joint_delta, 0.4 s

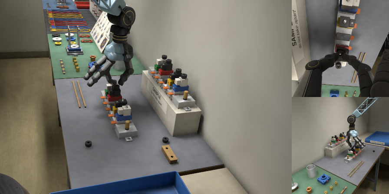R joints 60 45 44 106 -41 48 -157, 629 -298 138, -2 1 -100, -95 31 2, 9, tips 0 -17 176, 30 124 157, 0 14 178, -30 125 157. Torso joints 530. Camera -73 -1199 681, 62 63 -47, 74 -66 9

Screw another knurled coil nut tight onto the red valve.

R498503498502494495495498t500502500i500500500m500499500r500499501
